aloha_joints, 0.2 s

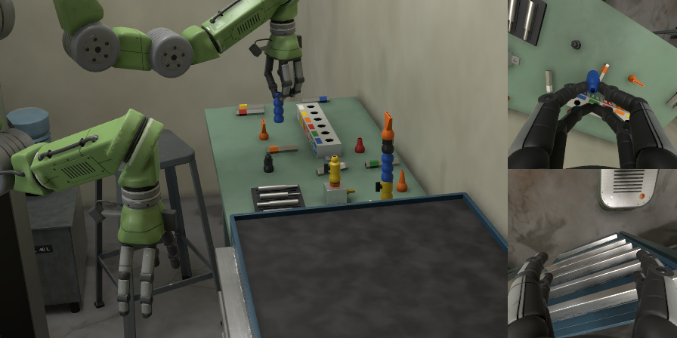R joints 17 -37 70 81 118 150 10, 383 -292 113, 0 0 -100, 0 100 0, 126, tips 18 -74 147, 18 74 147, -18 74 147, -18 -74 147. L joints 39 9 54 54 66 -155 -19, 456 502 167, 0 1 -100, -69 72 1, 9, tips 18 13 146, 18 -12 147, -18 -5 145, -18 5 145. Torso joints 806. Base. Camera 834 -1397 835, -22 89 -41, 98 22 -5
[0.678, 0.151, 0.935, 0.936, 1.151, -2.710, -0.333, 0.07, 0.018, 0.013, 0.146, 0.018, -0.012, 0.147, -0.018, -0.005, 0.145, -0.018, 0.005, 0.145, 0.304, -0.638, 1.216, 1.406, 2.056, 2.625, 0.182, 1.00, 0.018, -0.074, 0.147, 0.018, 0.074, 0.147, -0.018, 0.074, 0.147, -0.018, -0.074, 0.147, 0.806, 0.000, 0.000, 0.000]

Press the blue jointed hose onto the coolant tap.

[0.574, 0.138, 1.009, 0.864, 1.144, -2.693, -0.187, 0.00, 0.018, -0.004, 0.139, 0.018, 0.012, 0.135, -0.018, 0.013, 0.135, -0.018, -0.014, 0.135, 0.305, -0.638, 1.216, 1.406, 2.057, 2.625, 0.181, 1.00, 0.018, -0.074, 0.147, 0.018, 0.074, 0.147, -0.018, 0.074, 0.147, -0.018, -0.074, 0.147, 0.806, 0.000, 0.000, 0.000]
